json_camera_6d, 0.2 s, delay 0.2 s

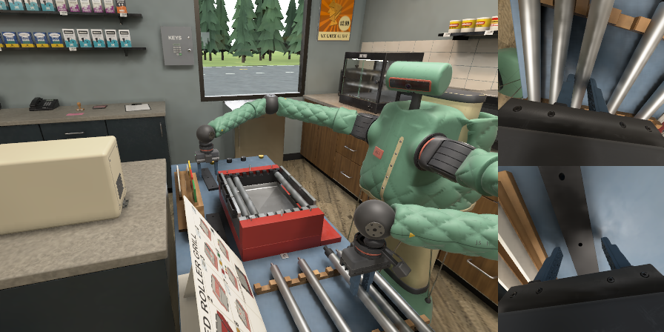R -206 39 1368, 0 92 39, 94 -13 31, 70. L 283 311 693, 0 92 40, -96 11 -25, 24. Base. Camera 613, 0 -92 -40
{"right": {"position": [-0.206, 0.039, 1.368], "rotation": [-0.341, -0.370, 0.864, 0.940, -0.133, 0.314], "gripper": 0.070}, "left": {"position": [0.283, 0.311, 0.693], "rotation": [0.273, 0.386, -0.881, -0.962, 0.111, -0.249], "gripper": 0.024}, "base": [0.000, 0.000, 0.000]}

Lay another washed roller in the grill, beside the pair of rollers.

{"right": {"position": [-0.205, 0.038, 1.368], "rotation": [-0.340, -0.369, 0.865, 0.940, -0.132, 0.314], "gripper": 0.070}, "left": {"position": [0.270, 0.215, 0.671], "rotation": [0.273, 0.382, -0.883, -0.961, 0.079, -0.264], "gripper": 0.000}, "base": [0.000, 0.000, 0.000]}
